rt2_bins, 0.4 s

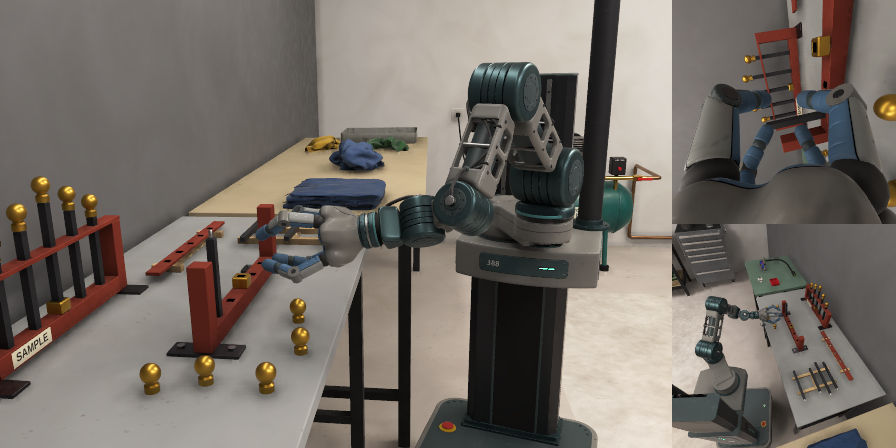R 572 -327 142, 22 -96 -19, 75 30 -59, 53, tips 0 -36 157, 36 0 157, 0 36 157, -36 0 157. Base. Camera 1462 195 452, -88 -40 -26, -40 91 -3

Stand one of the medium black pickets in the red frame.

0 72 115 127 179 109 104 171 128 128 128 128 128 128 128 128 128 128 128 128 128 128 128
